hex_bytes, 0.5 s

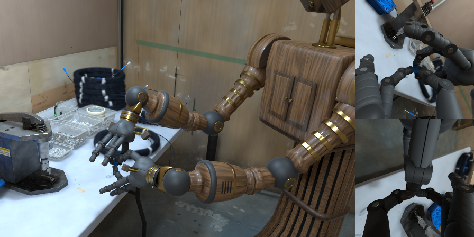R -170 506 856, -25 79 -55, -35 -61 -72, 2, tips 0 -13 128, 23 78 145, 0 7 131, -23 78 145. L -152 503 852, -79 17 59, 25 -79 56, 5, tips 0 14 144, 23 -89 140, 0 -9 146, -23 -89 140. Camera 1381, 3 36 93, 100 -7 0

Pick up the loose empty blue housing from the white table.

7977DE7DF8017EB81DFFF8008008008008008008008008008008008007FF8128737EB7E3805FFF8007AF7D280081C81480087C7AE80081C814
